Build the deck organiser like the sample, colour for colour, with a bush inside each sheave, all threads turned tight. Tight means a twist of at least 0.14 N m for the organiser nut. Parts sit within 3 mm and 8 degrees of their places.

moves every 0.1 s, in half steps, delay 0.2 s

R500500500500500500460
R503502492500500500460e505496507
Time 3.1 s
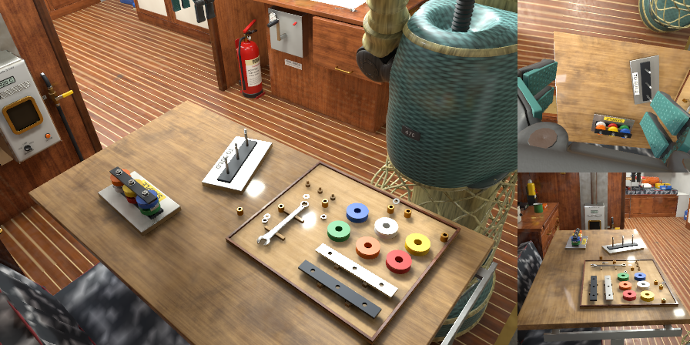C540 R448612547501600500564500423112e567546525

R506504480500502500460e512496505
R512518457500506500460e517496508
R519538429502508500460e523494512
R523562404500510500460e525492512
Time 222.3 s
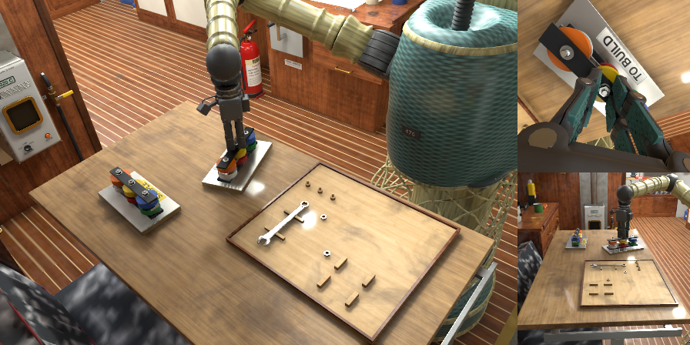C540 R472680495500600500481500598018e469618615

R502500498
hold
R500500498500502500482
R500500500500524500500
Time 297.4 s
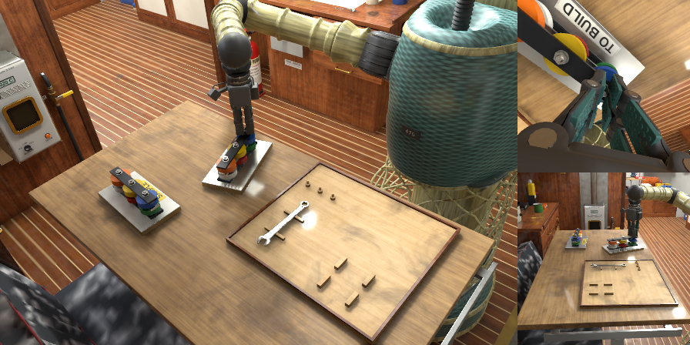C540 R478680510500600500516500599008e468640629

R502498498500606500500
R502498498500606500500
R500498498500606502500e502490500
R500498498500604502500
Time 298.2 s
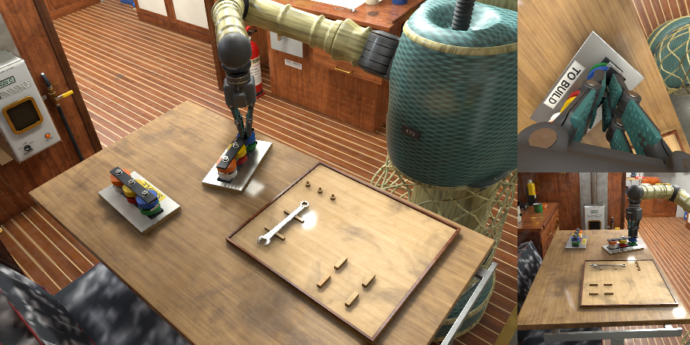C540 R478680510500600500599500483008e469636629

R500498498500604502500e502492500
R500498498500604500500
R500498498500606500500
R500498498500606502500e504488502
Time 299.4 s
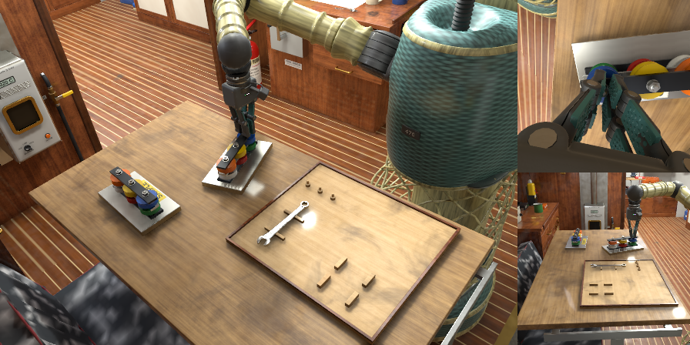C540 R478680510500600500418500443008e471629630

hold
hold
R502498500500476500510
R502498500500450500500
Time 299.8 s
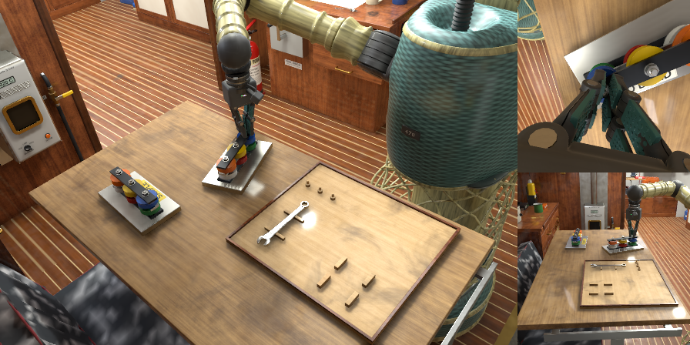C540 R478680510500600500410500456008e471628630

R500498500500426502500e496510498
R500500498500410502500
R500500498502402500500e494510497
R502500500502400500500
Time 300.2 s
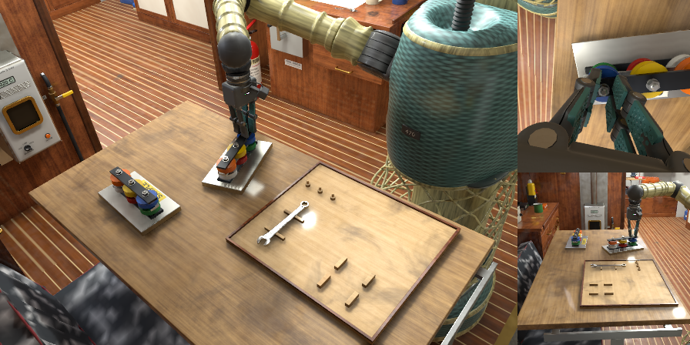C540 R478680510500600499444499417018e471630630

R502500500500398500500e496514498
R502500500500398498500
R500500500500400498500
R500498498500400500500e496510498
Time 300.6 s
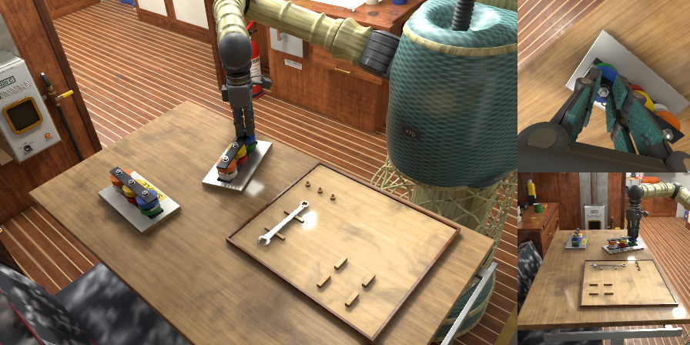C540 R478680510500600500516500401018e470632630

R502498498500398500500
R500500498500398500500e494514495
R500500500500400500500
R500500500500400500500
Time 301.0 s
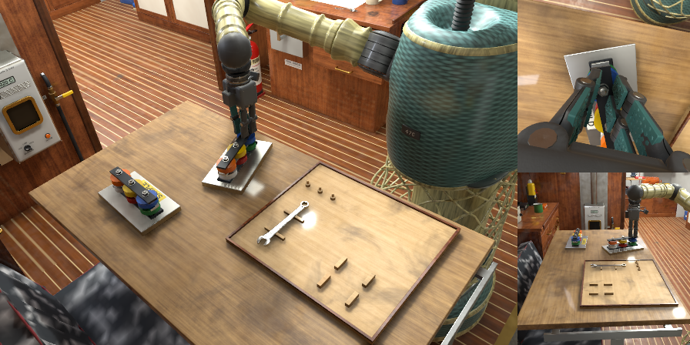C540 R478680510500600500580500440018e469634629

R502498500500398500500e498506498
R502498498500398500500
R500500498500400500500e496510498
R500500500500400500500
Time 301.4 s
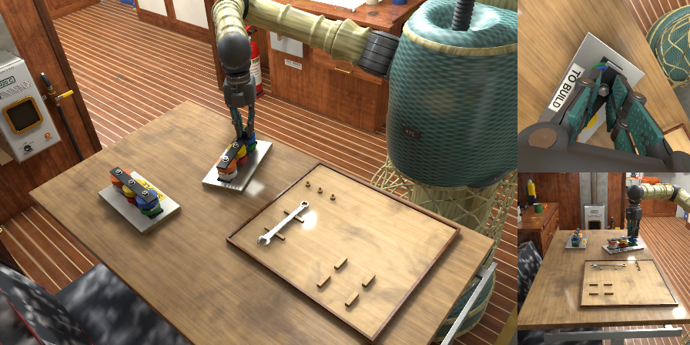C540 R478680510500600500599500512018e469636629

R502500500500398500500e496512498
R502500498500398500500
R500500498500400500500
R500500500500400500500e496514496
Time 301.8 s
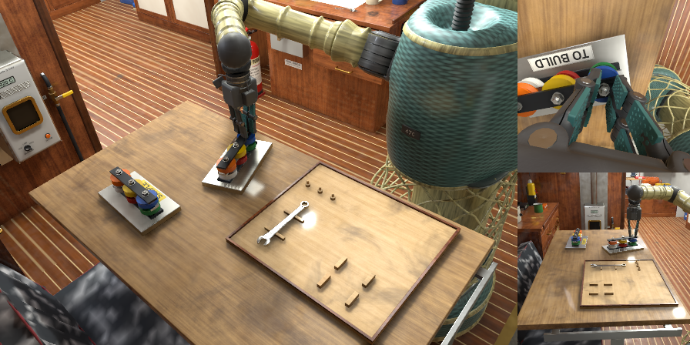C540 R478680510500600500564500577018e468638629

R502500500500398500500
R502500500500398500500
R502498498500400500500
R502498498500400500500e496512498
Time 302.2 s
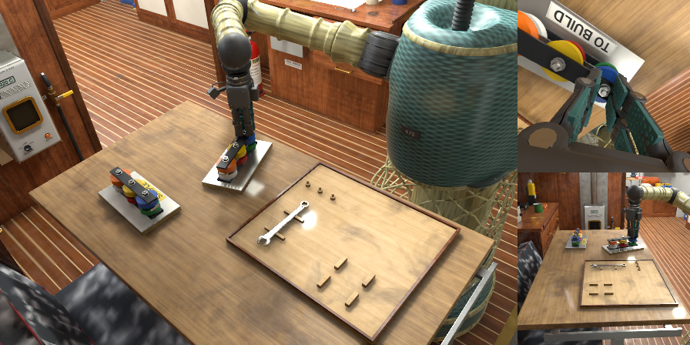C540 R478680510500600500493500600018e467640628

R500500498500398500500
R500500500500398500500
R500498500500400500500e498508498
R502498500500400500500
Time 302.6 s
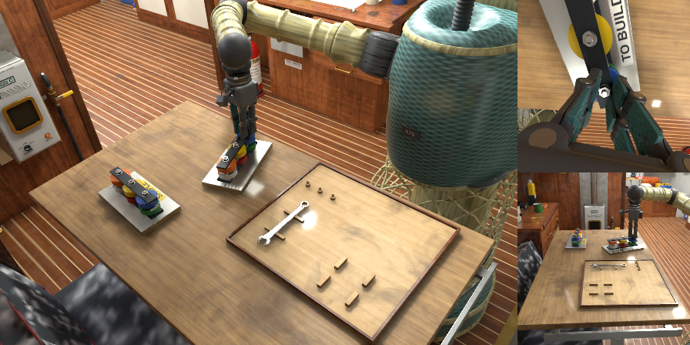C540 R478680510500600500426500568018e467642628

R500502500500418500500
R500500500500458500500
hold
hold
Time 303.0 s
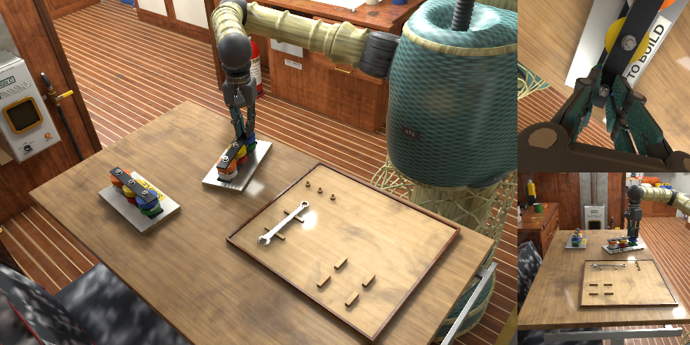C540 R478680510500600499402500518018e467643628

R502500498500500500500
R500500498500512500482
R500500500500538500500e500500498
R502498500500566500500
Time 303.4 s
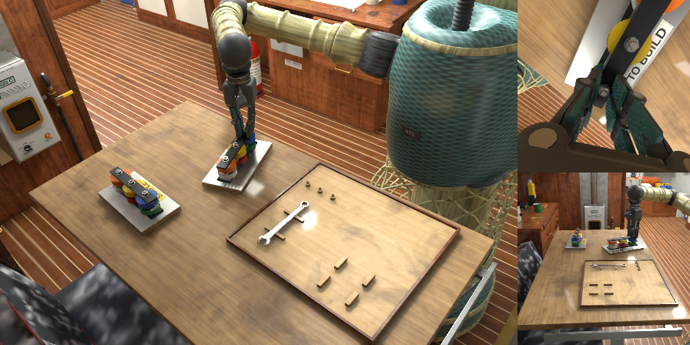C540 R478680510500600499402500521015e467643628

R502498498500588500500e500498500
R502498498500600500500
R502498498500604500500
R502498498500604500500e502492500
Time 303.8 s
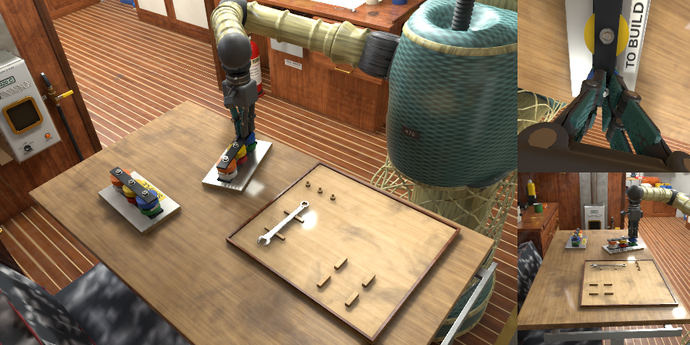C540 R478680510500600500432500573008e467642628

R502498498500604500500
R502498498500602502500
R502498498500602502500e502490498
R500498498500604500500
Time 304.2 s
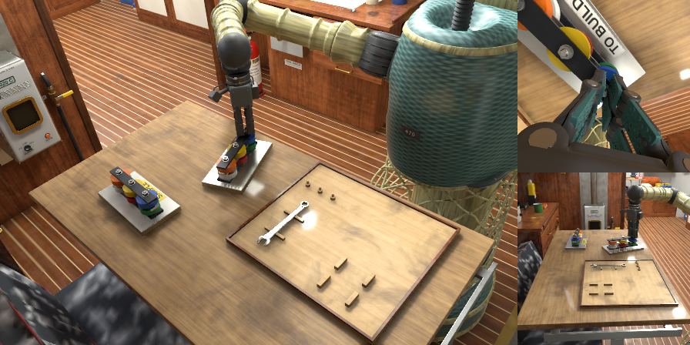C540 R478680510500600500503500600008e468640629

R500498498500604500500e502492502
R500498498500604500500
R500498498500604500500e502492500
R500498498500604500500
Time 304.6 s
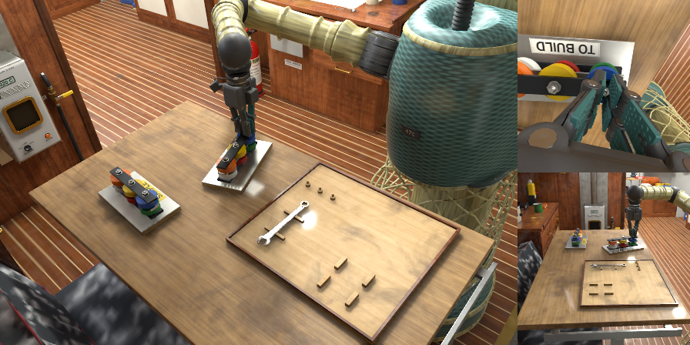C540 R478680510500600500572500569008e468638629

R500498498500604500500e502492500
R500498498500604502500
R500498498500604502500e502492500
R500498498500604500500
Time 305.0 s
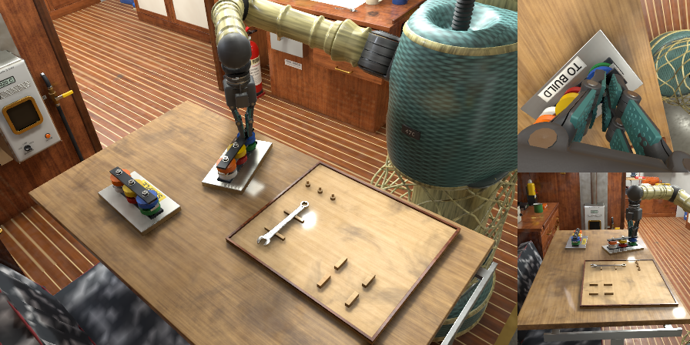C540 R478680510500600500600500498008e469636629

R500498498500602500500
R500498498500590500500e502492500
R500498498500574500500
R500498498500556502500
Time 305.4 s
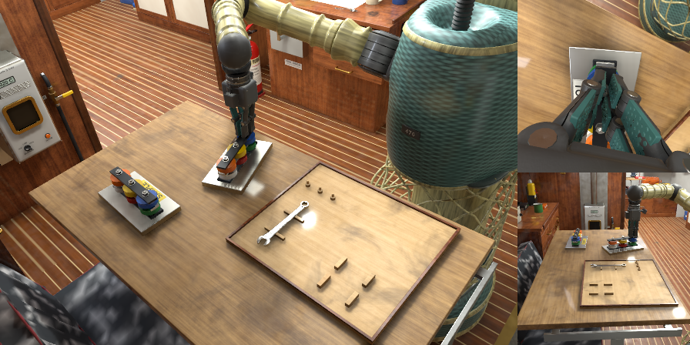C540 R478680510500600500572500431008e469634629

R500498498500540502500
R500498498500524500500
hold
hold
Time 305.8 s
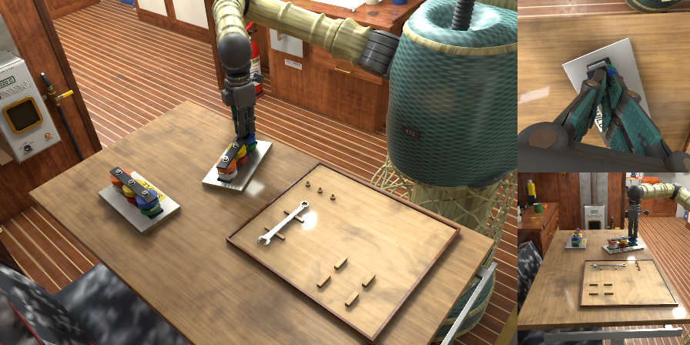C540 R478680510500600500547500412008e470633629

R500498498500506500500
R500498498500516500500e498506500
R500498498500536500500
R500498498500552502500
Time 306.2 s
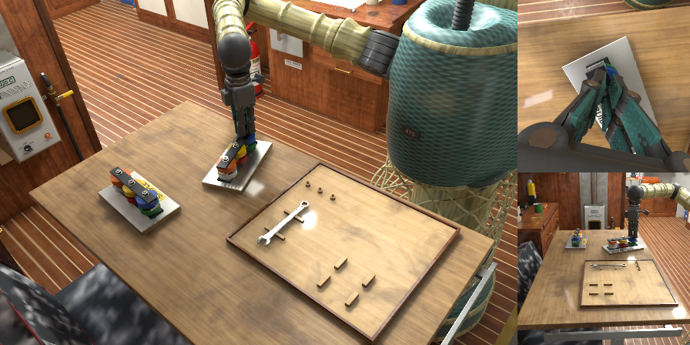C540 R478680510500600500541500409008e470633629

R500498498500550502500
R500498498500538500500
R500498498498522500500
hold
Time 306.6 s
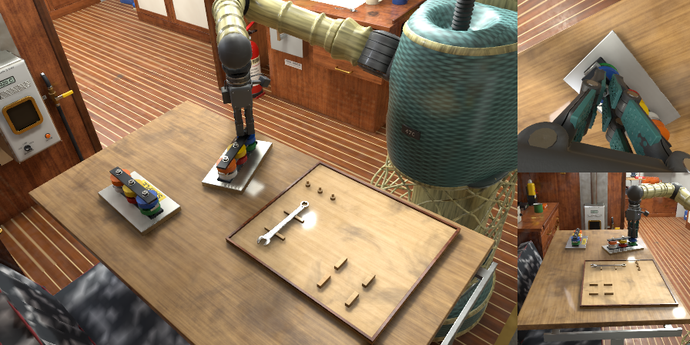C540 R478680510500600500509500400008e470632629

hold
R500498498500500500532
hold
hold
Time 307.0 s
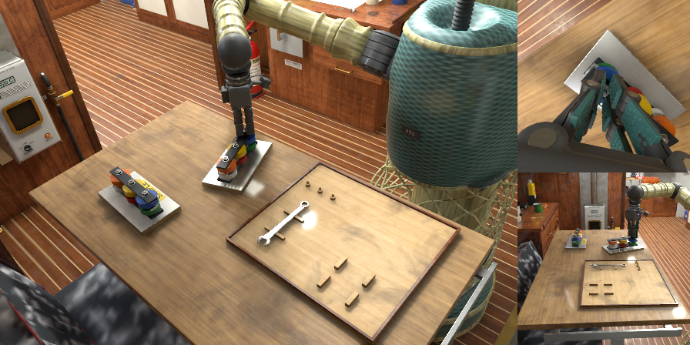C540 R478680510500600500506500400009e470631630

hold
R502498500
R502488500
R502474500
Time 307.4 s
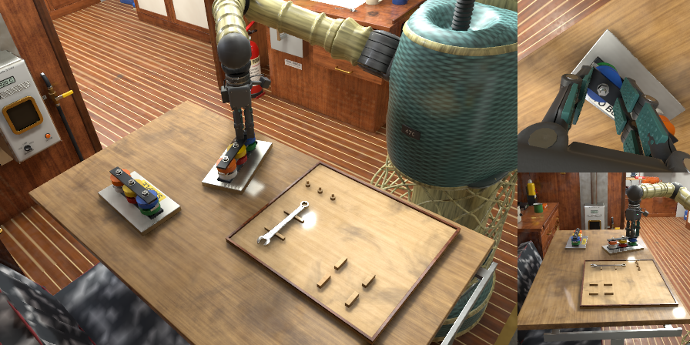C540 R478680510500600500506500400040e470631629

R504456500e502490498
R506442503e502490498
R509428507
R515416510
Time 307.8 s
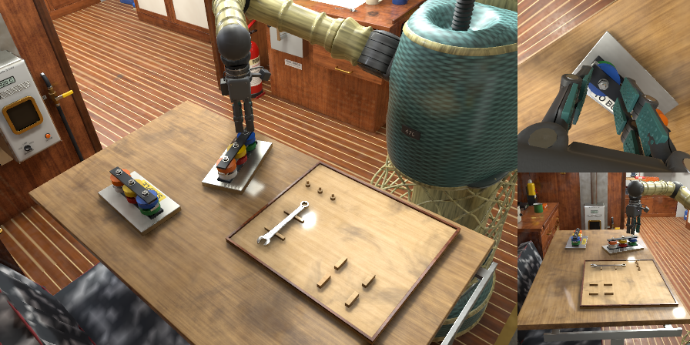C540 R478671510500600500506500400040e471629629

R519414514
R521420516
R519438514e508482501
R513456509e504488498
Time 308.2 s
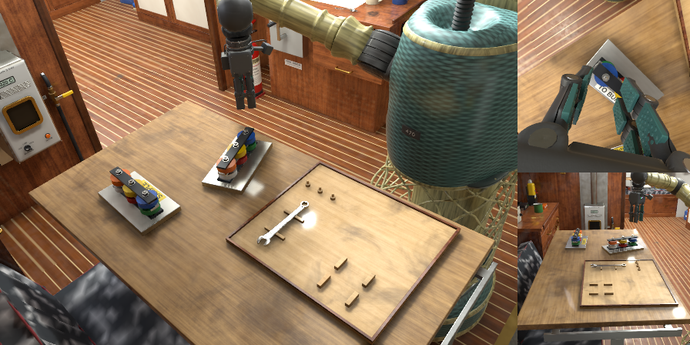C540 R482653513500600500506500400040e474623630

R508478505e502494500
Re500498500
hold
hold
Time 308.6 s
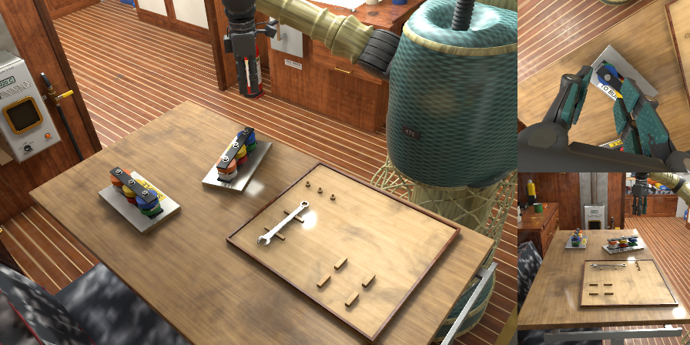C540 R484647515500600500506500400040e474621630

hold
hold
hold
hold
